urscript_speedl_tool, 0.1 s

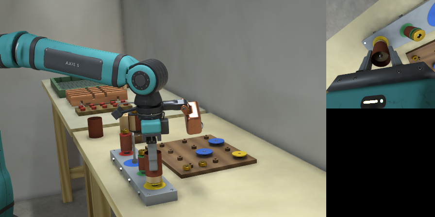R -48 424 1149, 0 100 0, -5 0 100, 44. Camera 517, -1 24 97, 100 5 0

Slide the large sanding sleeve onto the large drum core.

speedl(in_tool([0.000, 0.000, 0.000, 0.00, 0.00, 0.00]), a=5)
rq_move(157)
